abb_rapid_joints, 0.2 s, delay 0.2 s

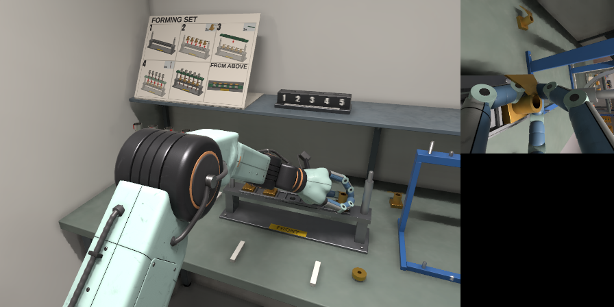R joints 2 27 81 -84 45 167, 693 -206 119, 53 -73 -42, -53 -68 51, 1, tips 0 -13 145, 1 1 144, -10 5 144. Torso joints 76. Base. Camera -32 -214 558, 83 37 -42, 40 -92 -3
MoveAbsJ [2.3,27.4,81.3,-84.4,45.5,167.1], vmax, fine, tool0;
g_MoveTo 1.1;
Set_thumb [0.0,-13.2,144.5];
Set_index [1.0,0.8,143.9];
Set_middle [-10.0,5.0,143.7];
Set_torso [75.6];
Set_base [0.0,0.0,0.0];

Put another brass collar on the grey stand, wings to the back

MoveAbsJ [2.3,27.4,81.5,-84.4,45.4,167.1], vmax, fine, tool0;
g_MoveTo 12.4;
Set_thumb [0.0,-23.5,145.7];
Set_index [15.1,8.4,145.5];
Set_middle [-18.8,10.6,145.4];
Set_base [-0.2,0.0,0.0];
